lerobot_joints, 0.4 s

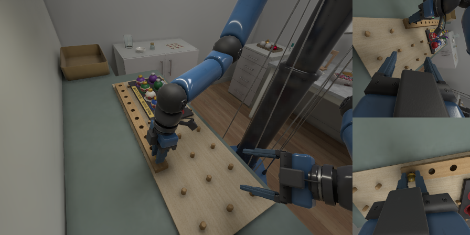R joints -11 32 57 -4 -80 25, 649 -122 62, 17 -4 -98, -24 -97 0, 23. L joints 10 14 87 55 -97 -36, 546 110 166, 12 -81 -58, -64 -51 57, 75. Torso joints 808. Base. Camera 836 130 511, -53 -53 -66, -74 67 7
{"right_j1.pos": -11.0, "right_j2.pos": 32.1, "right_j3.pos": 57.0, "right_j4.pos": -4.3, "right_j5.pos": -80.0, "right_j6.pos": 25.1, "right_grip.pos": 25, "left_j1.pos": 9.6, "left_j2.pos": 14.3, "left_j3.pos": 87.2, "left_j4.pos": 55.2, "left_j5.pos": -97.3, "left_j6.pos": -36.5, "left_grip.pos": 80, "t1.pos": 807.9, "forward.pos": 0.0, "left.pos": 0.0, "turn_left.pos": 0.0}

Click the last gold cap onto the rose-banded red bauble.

{"right_j1.pos": -9.0, "right_j2.pos": 27.4, "right_j3.pos": 74.8, "right_j4.pos": -3.9, "right_j5.pos": -92.9, "right_j6.pos": 22.3, "right_grip.pos": 0, "left_j1.pos": 9.5, "left_j2.pos": 14.3, "left_j3.pos": 87.2, "left_j4.pos": 55.2, "left_j5.pos": -97.2, "left_j6.pos": -36.4, "left_grip.pos": 80, "t1.pos": 807.9, "forward.pos": 0.0, "left.pos": -0.1, "turn_left.pos": 0.0}
